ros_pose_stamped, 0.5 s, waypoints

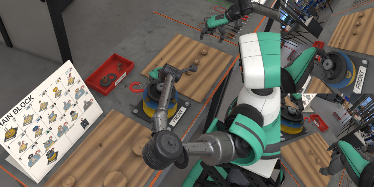R 362 -264 1104, 1 0 -100, 94 34 1, 47, tips 15 4 124, 15 89 126, 7 43 74, -10 40 66, -21 39 59. L 427 64 1039, 0 0 -100, -79 62 1, 43, tips 15 -18 124, 24 -75 125, 7 -76 125, -10 -39 64, -21 -39 59. Base. Camera 23 837 2048, 35 -53 -77, -83 -56 0
right_pose: {position: {x: 0.3620, y: -0.2636, z: 1.1038}, orientation: {x: 0.574, y: 0.819, z: 0.005, w: 0.004}}
right_gripper: {position: 0.0470}
right_thumb: {thumb_x: 0.0149, thumb_y: 0.0043, thumb_z: 0.1243}
right_index: {index_x: 0.0146, index_y: 0.0893, index_z: 0.1256}
right_middle: {middle_x: 0.0066, middle_y: 0.0433, middle_z: 0.0739}
right_ring: {ring_x: -0.0103, ring_y: 0.0396, ring_z: 0.0657}
right_little: {little_x: -0.0212, little_y: 0.0391, little_z: 0.0592}
left_pose: {position: {x: 0.4267, y: 0.0644, z: 1.0393}, orientation: {x: 0.438, y: -0.899, z: -0.003, w: 0.001}}
left_gripper: {position: 0.0427}
left_thumb: {thumb_x: 0.0151, thumb_y: -0.0177, thumb_z: 0.1245}
left_index: {index_x: 0.0236, index_y: -0.0753, index_z: 0.1252}
left_middle: {middle_x: 0.0066, middle_y: -0.0757, middle_z: 0.1254}
left_ring: {ring_x: -0.0097, ring_y: -0.0392, ring_z: 0.0637}
left_little: {little_x: -0.0213, little_y: -0.0391, little_z: 0.0588}
base: {forward: 0.0000, left: 0.0000, turn_left: 0.000}

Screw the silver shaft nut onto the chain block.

right_pose: {position: {x: 0.3624, y: -0.2640, z: 1.1040}, orientation: {x: 0.574, y: 0.819, z: 0.005, w: 0.004}}
right_gripper: {position: 0.0473}
right_thumb: {thumb_x: 0.0150, thumb_y: 0.0045, thumb_z: 0.1243}
right_index: {index_x: 0.0146, index_y: 0.0898, index_z: 0.1255}
right_middle: {middle_x: 0.0066, middle_y: 0.0433, middle_z: 0.0737}
right_ring: {ring_x: -0.0100, ring_y: 0.0398, ring_z: 0.0654}
right_little: {little_x: -0.0207, little_y: 0.0390, little_z: 0.0592}
left_pose: {position: {x: 0.4298, y: 0.0634, z: 1.0409}, orientation: {x: 0.842, y: -0.540, z: 0.003, w: 0.000}}
left_gripper: {position: 0.0430}
left_thumb: {thumb_x: 0.0150, thumb_y: -0.0178, thumb_z: 0.1245}
left_index: {index_x: 0.0236, index_y: -0.0751, index_z: 0.1251}
left_middle: {middle_x: 0.0066, middle_y: -0.0752, middle_z: 0.1254}
left_ring: {ring_x: -0.0097, ring_y: -0.0402, ring_z: 0.0653}
left_little: {little_x: -0.0208, little_y: -0.0395, little_z: 0.0584}
